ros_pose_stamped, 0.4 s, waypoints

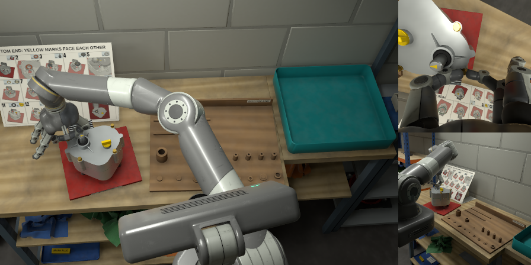R 624 435 166, 0 0 -100, -16 99 0, 4, tips 0 -15 157, 30 107 171, 0 13 160, -30 104 172. Base. Camera -229 240 1441, 52 -15 -84, -21 -98 4
pose: {position: {x: 0.6244, y: 0.4353, z: 0.1657}, orientation: {x: 0.082, y: -0.997, z: -0.001, w: 0.001}}
gripper: {position: 0.0039}
thumb: {thumb_x: 0.0000, thumb_y: -0.0147, thumb_z: 0.1573}
index: {index_x: 0.0303, index_y: 0.1073, index_z: 0.1707}
middle: {middle_x: 0.0000, middle_y: 0.0125, middle_z: 0.1597}
ring: {ring_x: -0.0303, ring_y: 0.1044, ring_z: 0.1719}
base: {forward: 0.0000, left: 0.0000, turn_left: 0.000}

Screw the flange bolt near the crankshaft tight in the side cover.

pose: {position: {x: 0.6259, y: 0.4341, z: 0.1654}, orientation: {x: 0.228, y: -0.974, z: -0.001, w: 0.001}}
gripper: {position: 0.0088}
thumb: {thumb_x: 0.0000, thumb_y: -0.0176, thumb_z: 0.1572}
index: {index_x: 0.0303, index_y: 0.1094, index_z: 0.1692}
middle: {middle_x: 0.0000, middle_y: 0.0154, middle_z: 0.1600}
ring: {ring_x: -0.0303, ring_y: 0.1102, ring_z: 0.1684}
base: {forward: 0.0004, left: 0.0000, turn_left: -0.001}
